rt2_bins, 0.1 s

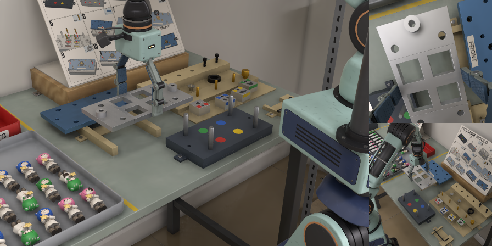R 422 324 901, 1 0 -100, 97 26 1, 119. Base. Camera -579 741 1436, 77 -42 -48, -47 -88 2

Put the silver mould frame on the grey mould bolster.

0 120 111 130 128 128 128 52 128 128 128
